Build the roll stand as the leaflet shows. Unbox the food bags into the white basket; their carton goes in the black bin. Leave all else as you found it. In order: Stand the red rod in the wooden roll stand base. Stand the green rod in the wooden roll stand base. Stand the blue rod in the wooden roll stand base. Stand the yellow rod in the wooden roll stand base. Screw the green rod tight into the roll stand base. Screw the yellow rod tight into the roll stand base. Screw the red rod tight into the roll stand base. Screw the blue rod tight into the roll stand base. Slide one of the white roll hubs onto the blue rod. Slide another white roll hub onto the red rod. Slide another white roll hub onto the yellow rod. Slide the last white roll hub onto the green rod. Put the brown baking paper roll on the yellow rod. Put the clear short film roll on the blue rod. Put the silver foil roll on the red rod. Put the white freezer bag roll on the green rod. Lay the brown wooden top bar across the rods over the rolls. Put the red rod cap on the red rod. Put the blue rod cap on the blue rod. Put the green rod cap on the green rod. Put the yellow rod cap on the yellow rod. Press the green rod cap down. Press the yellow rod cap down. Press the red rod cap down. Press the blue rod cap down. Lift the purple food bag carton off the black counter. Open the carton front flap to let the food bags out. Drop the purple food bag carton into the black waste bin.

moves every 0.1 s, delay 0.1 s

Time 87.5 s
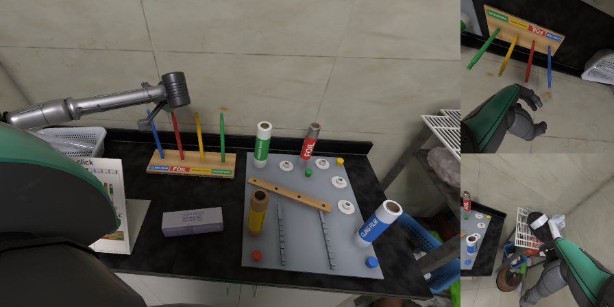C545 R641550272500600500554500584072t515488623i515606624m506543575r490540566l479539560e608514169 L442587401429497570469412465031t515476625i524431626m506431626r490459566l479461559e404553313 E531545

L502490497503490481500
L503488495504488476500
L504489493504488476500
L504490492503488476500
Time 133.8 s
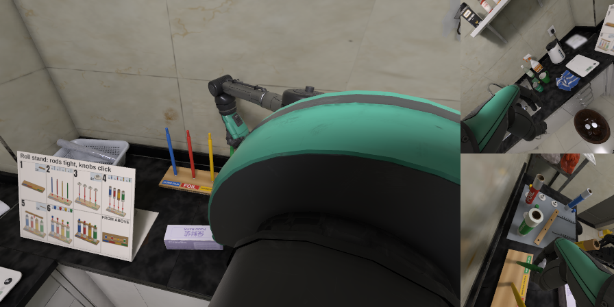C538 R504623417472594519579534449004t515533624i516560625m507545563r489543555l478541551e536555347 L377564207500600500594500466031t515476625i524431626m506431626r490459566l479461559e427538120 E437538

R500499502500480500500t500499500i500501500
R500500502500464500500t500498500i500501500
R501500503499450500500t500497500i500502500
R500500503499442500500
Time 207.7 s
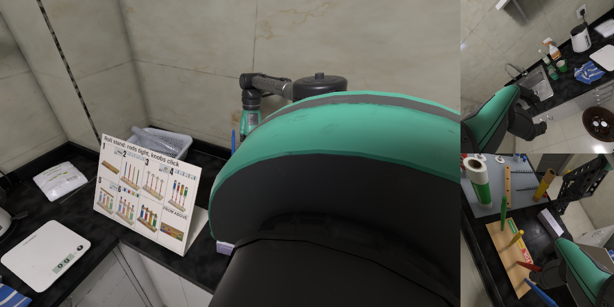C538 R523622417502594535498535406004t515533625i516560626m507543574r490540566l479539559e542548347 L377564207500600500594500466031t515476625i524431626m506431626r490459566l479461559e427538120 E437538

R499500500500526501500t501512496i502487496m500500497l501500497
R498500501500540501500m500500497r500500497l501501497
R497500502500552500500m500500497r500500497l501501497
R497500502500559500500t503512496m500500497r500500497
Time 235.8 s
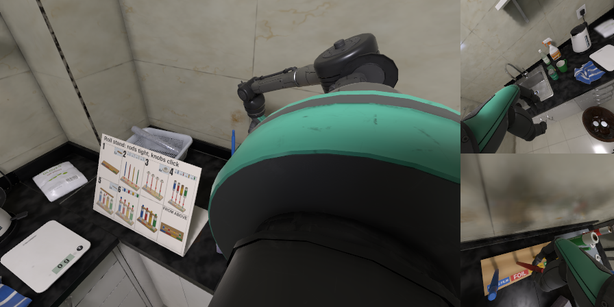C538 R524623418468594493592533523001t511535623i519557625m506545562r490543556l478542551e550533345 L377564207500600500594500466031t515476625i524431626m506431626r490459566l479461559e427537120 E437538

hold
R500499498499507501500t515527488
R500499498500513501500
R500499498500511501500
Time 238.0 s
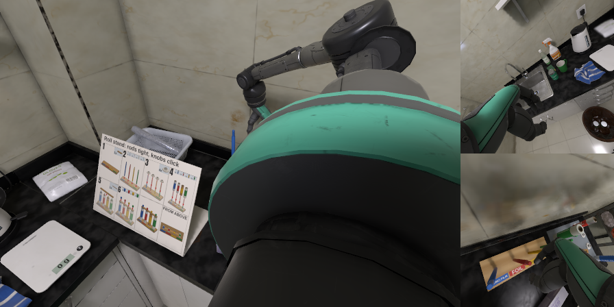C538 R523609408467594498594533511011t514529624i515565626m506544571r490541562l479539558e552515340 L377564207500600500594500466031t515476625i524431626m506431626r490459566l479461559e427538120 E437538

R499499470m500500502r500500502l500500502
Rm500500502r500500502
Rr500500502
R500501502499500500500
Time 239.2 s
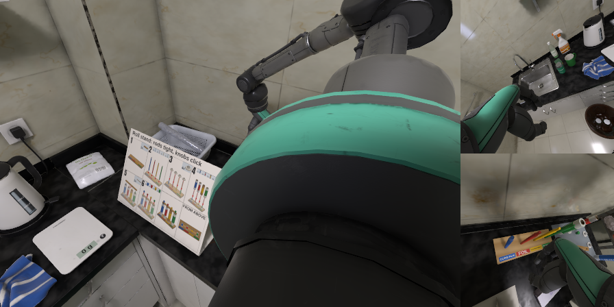C538 R522610400467594496594533511011t515529624i515565626m506543574r490540566l478539559e553509336 L377564207500600500594500466031t515476625i524431626m506431626r490459566l479461559e427537119 E437538

hold
hold
hold
hold
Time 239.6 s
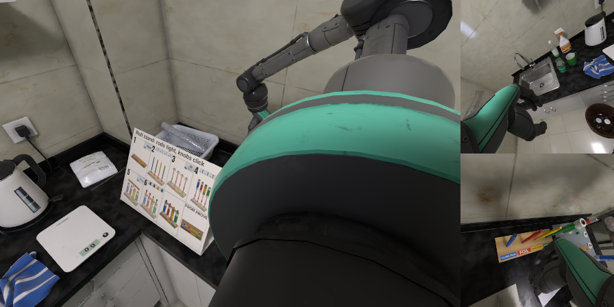C538 R522609401467594497594533511011t515529624i515565626m506543574r490540566l478539559e553509338 L377564207500600500594500466031t515476625i524431626m506431626r490459566l479461559e427537121 E437538

hold
hold
hold
hold
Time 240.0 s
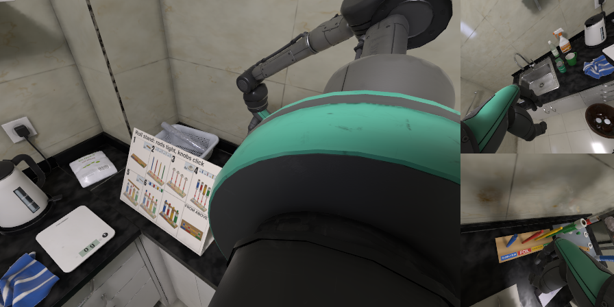C538 R522609401467594497594533511011t515529624i515565626m506543574r490540566l478539559e553509337 L377564207500600500594500466031t515476625i524431626m506431626r490459566l479461559e427537120 E437538

R500503499e502505500 L500503499e500503500
R500510500e505515500 L500510500e500510500
R500519501e506526500 L500519501e500517500
R500526501e505531500 L500525501e501520499
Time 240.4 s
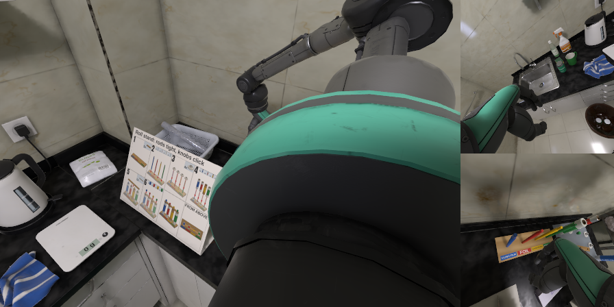C538 R523610401467594497594533511011t515529624i515565626m506543574r490540566l478539559e555512338 L377565207500600500594500466031t515476625i524431626m506431626r490459566l479461559e427537120 E437538

R500529500e503532501 L500528500e502520499
R500525500e502528500 L500526500e501520499
R500521500e502525499 L500523499e501518499
R500517499e502522498 L500517499e500519500
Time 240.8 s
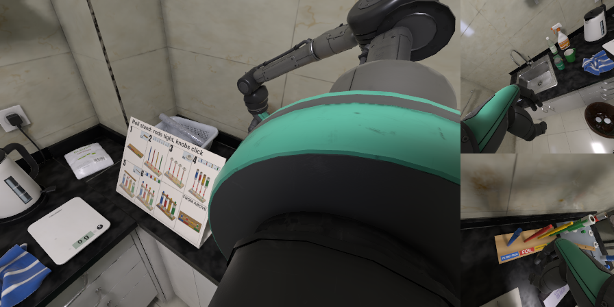C539 R524611400467594497594533511011t515529624i515565626m506543574r490540566l478539559e557513337 L378566207500600500594500466031t515476625i524431626m506431626r490459566l479461559e429535119 E437538

R500511499e503516497 L501510500e499516501
R500502500 L500502500
hold
hold
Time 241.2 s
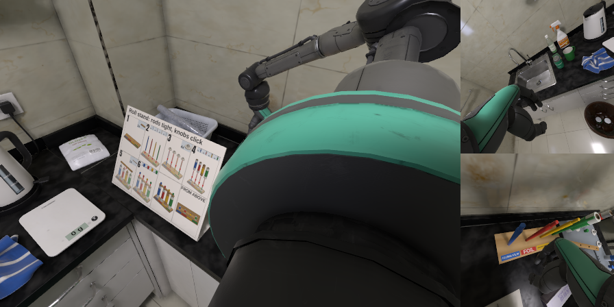C539 R525608399467594497594533511011t515529624i515565626m506543574r490540566l478539559e559512336 L379563206500600500594500466031t515476625i524431626m506431626r490459566l479461559e430534118 E437538

hold
hold
R504479501500489500500
R508459503500477500500
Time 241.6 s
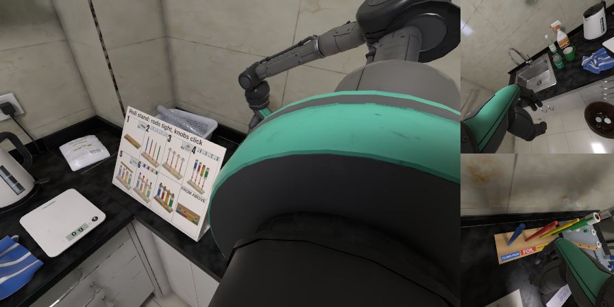C539 R525606399467594495593533515011t515529624i515565626m506543574r490540566l478539559e559511335 L379564206500600500594500466031t515476625i524431626m506431626r490459566l479461559e430534118 E437538

R513456504500464500500
R515469503500456500500
R515483505500451500500
R513492507500449500500
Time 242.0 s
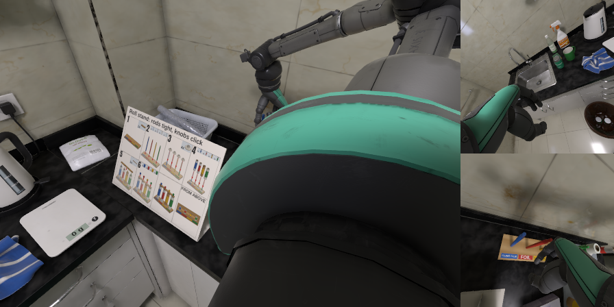C539 R531592401475594478569533564011t515529624i515565626m506543574r490540566l478539559e565504327 L379564206500600500594500466031t515476625i524431626m506431626r490459566l479461559e430534119 E437538

R511496507500449500500
R510496507500449500500
R508496506500449499500
R506496506500449499500
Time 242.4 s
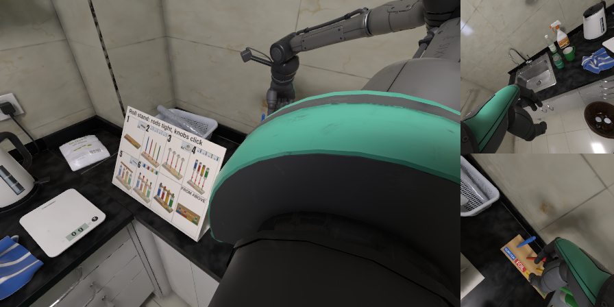C539 R536590403494594467518534592011t515529624i515565626m506543574r490540566l478539559e571508323 L379564206500600500594500466031t515476625i524431626m506431626r490459566l479461559e430534118 E437538

R505496506500449500500
R504497506500449500500
R502497507500449500500
R501497507500449500500
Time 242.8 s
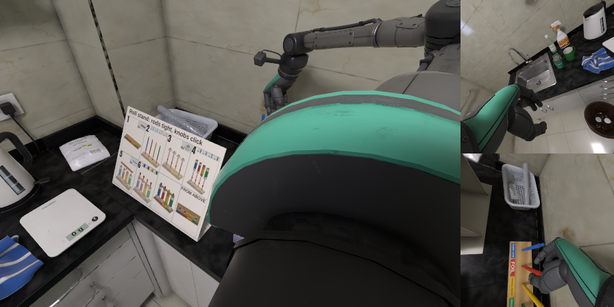C539 R539588406520594472446534577011t515529624i515565626m506543574r490540566l478539559e574517325 L379564206500600500594500466031t515476625i524431626m506431626r490459566l479461559e430534118 E437538

R500496507500449500500 L500500500
R499496507501449499500
R498496508501449499500
R497496508500449500500
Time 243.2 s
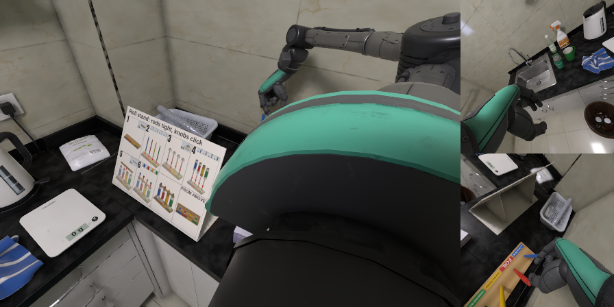C539 R539587409533594490411535531011t515529624i515565626m506543574r490540566l478539559e570525331 L379564206500600500594500466031t515476625i524431626m506431626r490459566l479461559e430534118 E437538

R496496509499449500500
R495496510500449499500
R494496510500449499500
R494496510500450499500
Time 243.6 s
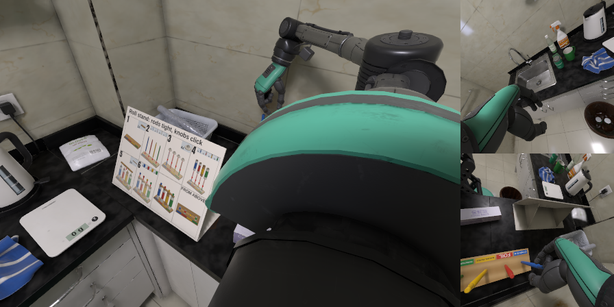C539 R537585414531594516417535457011t515529624i515565626m506543574r490540566l478539559e560532340 L379564206500600500594500466031t515476625i524431626m506431626r490459566l479461559e430534118 E437538

R492496511500450500500
R492497512500452500500
R492501510500461499500
R494507507500472499500
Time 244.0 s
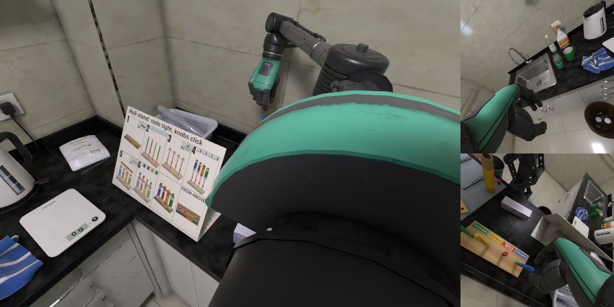C539 R534585418516594530456534417011t515529624i515565626m506543574r490540566l478539559e546538346 L379564206500600500594500466031t515476625i524431626m506431626r490459566l479461559e430534118 E437538

R497511504501485499500
R500513502
R501511500
R501508500
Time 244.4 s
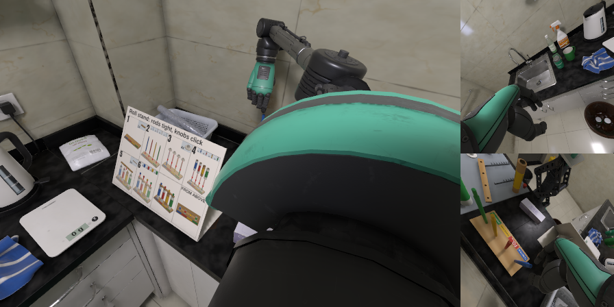C539 R532589420511594533472535410011t515529624i515565626m506543574r490540566l478539559e545539347 L379564206500600500594500466031t515476625i524431626m506431626r490459566l479461559e430534118 E437538

R500504500500500500500
hold
hold
hold
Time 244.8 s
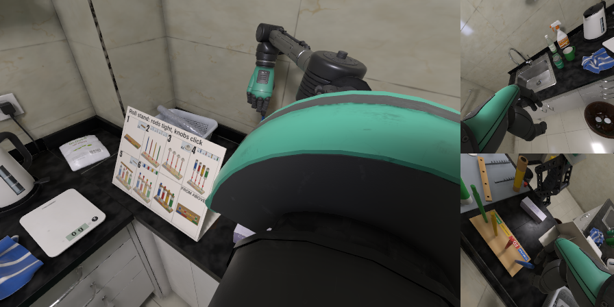C539 R532591420511594533472535410011t515529624i515565626m506543574r490540566l478539559e545539347 L379564206500600500594500466031t515476625i524431626m506431626r490459566l479461559e430534118 E437538

R500502499500496500500
R499505498500493500500
R499508499500491500500
R499512500500491500500
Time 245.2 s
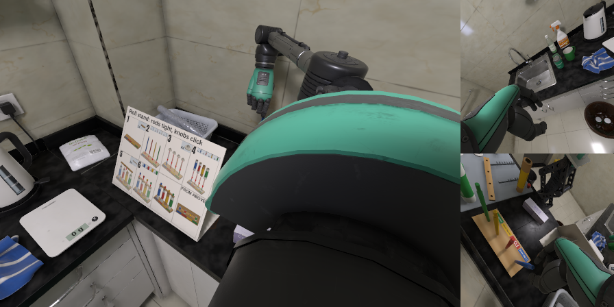C539 R532593419508594534481535408011t515529624i515565626m506543574r490540566l478539559e545539347 L379564206500600500594500466031t515476625i524431626m506431626r490459566l479461559e430534118 E437538

R500518500500490500500
R500521500500491500500
R501519500500494500500
R501515500
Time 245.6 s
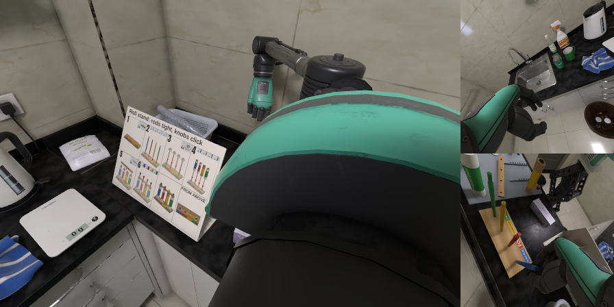C539 R532601419504594534491535407011t515529624i515565626m506543574r490540566l478539559e545541347 L379564206500600500594500466031t515476625i524431626m506431626r490459566l479461559e430534118 E437538

R500508500
hold
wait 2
Rt500504500i500495500
R500499499500501500500
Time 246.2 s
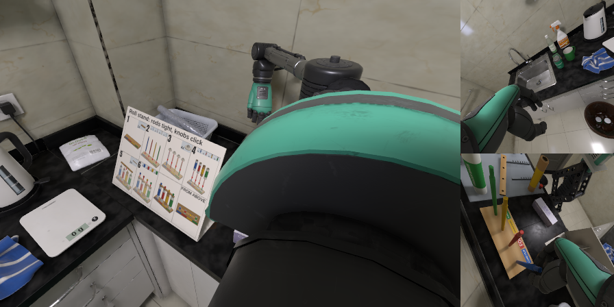C539 R532603419504594534491535407009t515529624i515564626m506543574r490540566l478539559e545541347 L379564206500600500594500466031t515476625i524431626m506431626r490459566l479461559e430534118 E437538

R500499499500502500500i500494500
R500499500500502500500t501503501i501494500
R500500500500504500500t500499500i500498499
R500500500500508500500t501504499i501494498m500500499r500500499
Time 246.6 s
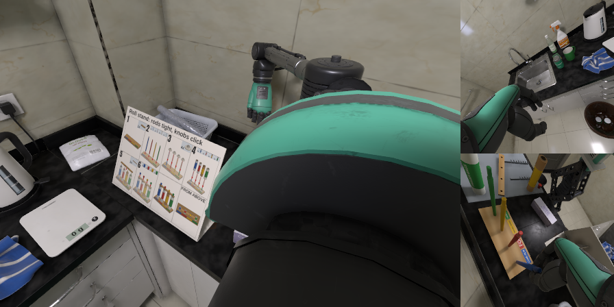C539 R532602419505594534489535407005t515532625i515560626m506543575r490540566l478539559e545541347 L379564206500600500594500466031t515476625i524431626m506431626r490459566l479461559e430534118 E437538

R499500501500518500500t501508497i502491496m500500497r500500497l501500497
R498500501500530500500t502511496i502489496
R498500501500543500500t502510497m500500497r500500497
R498500502501553501500t502510497i501489497m500500497r500500497l501501498
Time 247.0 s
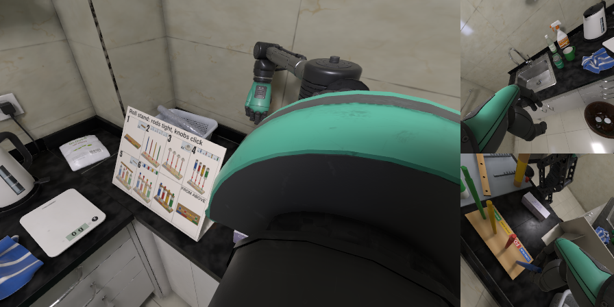C539 R532603419516594531460535415003t514533624i516559625m507544572r490540563l479539557e545541347 L379564206500600500594500466031t515476625i524431626m506431626r490459566l479461559e430534118 E437538

R498500503501558501500m500500497l501501498
R499499503500560500500m500500497r500500497l500500498
R499500503500560500500m500500497l500500498
R500500503500560500500m500500497r500501497l500500498
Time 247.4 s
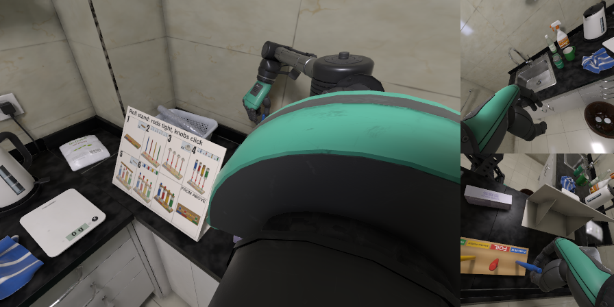C539 R532602420534593510411536471003t513533624i516558625m507544568r490540560l479540554e551537344 L379564206500600500594500466031t515476625i524431626m506431626r490459566l479461559e430534118 E437538

R501500503501560501500e523482489
R502500502501560501500t504511497m500500497r500501498l500501498
R502500502501560500500
R503500501500560500500
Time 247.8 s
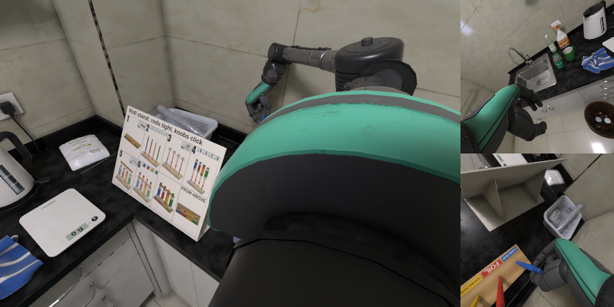C539 R532602421528594480425535557003t513533624i516558626m507544564r490541557l478541552e559530340 L379563206500600500594500466031t515476625i524431626m506431626r490459566l479461559e430534118 E437538

R503500501500559500500m500501498r500501499l500501499
R503500500500559500500
R503500499500560499500
R503500498500560499500t505510497r499502499
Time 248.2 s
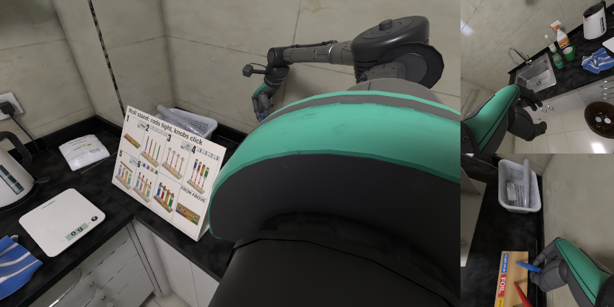C539 R532602421503594466493534594003t513533624i516559626m507545562r490542556l478542551e561523338 L379563206500600500594500466031t515476625i524431626m506431626r490459566l479461559e430534118 E437538

R503500497500560499500
R502500497500559499500
R501500497500559499500
R501500496500560500500
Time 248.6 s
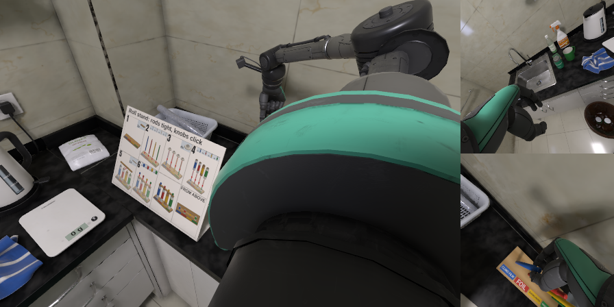C539 R533602421477594476565533568003t514533624i516559626m507545562r490543556l478542551e558522339 L379563206500600500594500466031t515476625i524431626m506431626r490459566l479461559e430534118 E437538

R500500496500560500500
R499500496500559500500
R499500496500559500500
R498500496500560500500
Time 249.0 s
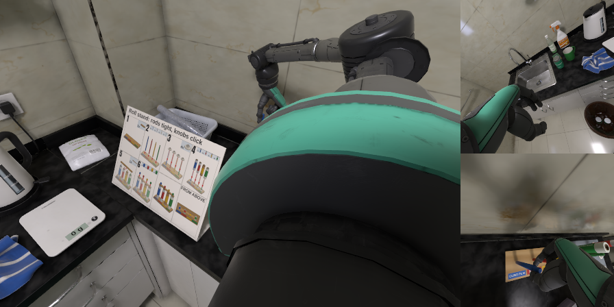C539 R533602420466594502594534497003t515534623i516559626m507545562r490543556l478542551e555527342 L379563206500600500594500466031t515476625i524431626m506431626r490459566l479461559e430534119 E437538

R497501496500560500500
R496501497500556500500
R497501498499536500500
hold
